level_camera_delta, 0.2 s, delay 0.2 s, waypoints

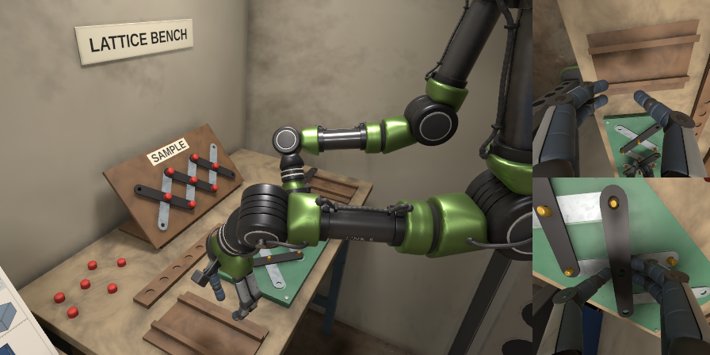R 90 575 785, -1 100 3, -30 -4 95, 24, tips 0 -20 145, 12 20 147, -12 20 147. L -41 517 471, 1 100 0, -77 1 64, 35, tips 0 26 145, 12 -26 147, -12 -26 146. Base. Camera 613, 2 47 88, 100 -5 0

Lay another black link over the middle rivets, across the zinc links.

R499504498500500500485t500509497i500493498m500493498 L500500501500500500499t500500500i500500500m500500500 B500500500
